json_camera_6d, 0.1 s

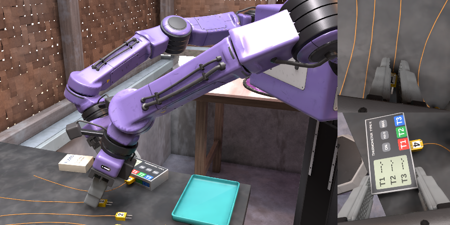R -107 122 845, 50 87 -6, -59 29 -75, 64. L -153 173 719, -42 83 37, 13 -35 93, 15. Camera 437, 0 -93 -36
{"right": {"position": [-0.107, 0.122, 0.845], "rotation": [0.634, -0.409, -0.657, -0.593, 0.289, -0.752], "gripper": 0.064}, "left": {"position": [-0.153, 0.173, 0.719], "rotation": [-0.900, -0.434, -0.041, 0.129, -0.354, 0.926], "gripper": 0.015}}

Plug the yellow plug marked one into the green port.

{"right": {"position": [-0.107, 0.122, 0.845], "rotation": [0.633, -0.409, -0.657, -0.593, 0.289, -0.752], "gripper": 0.052}, "left": {"position": [-0.151, 0.161, 0.714], "rotation": [-0.903, -0.425, -0.063, 0.103, -0.355, 0.929], "gripper": 0.000}}
